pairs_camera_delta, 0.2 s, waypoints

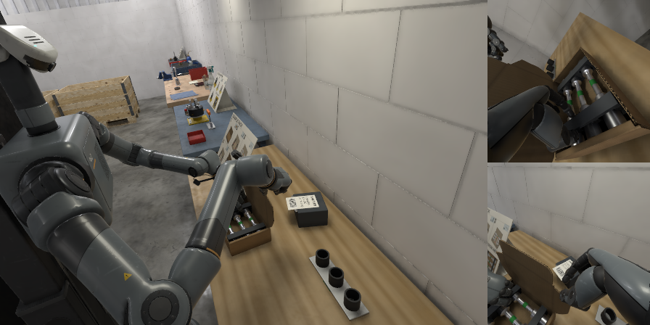R 80 86 838, -14 60 79, 84 -35 42, 3, tips 17 32 123, 25 60 125, 6 44 75, -13 40 66. L -18 174 1083, 39 70 59, -56 -33 76, 12, tips 16 -27 123, 25 -67 125, 6 -45 63, -14 -43 56. Base. Camera 1548, -13 -87 -48

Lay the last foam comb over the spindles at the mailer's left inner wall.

R: position x=+1 y=-1 z=+4 rotation rx=+0.3 ry=+0.0 rz=+0.2 grip=-1 thumb thumb_x=+0 thumb_y=+0 thumb_z=+1 index index_x=+0 index_y=+0 index_z=+0 middle middle_x=+0 middle_y=+0 middle_z=+0 ring ring_x=+0 ring_y=+0 ring_z=+0 | L: position x=-14 y=-38 z=-16 rotation rx=-0.2 ry=-0.1 rz=+0.2 grip=+2 thumb thumb_x=+0 thumb_y=+2 thumb_z=+0 index index_x=+0 index_y=-1 index_z=+0 middle middle_x=+0 middle_y=+0 middle_z=+2 ring ring_x=+0 ring_y=+1 ring_z=+2 | base forward=+0 left=+0 turn_left=+0.0
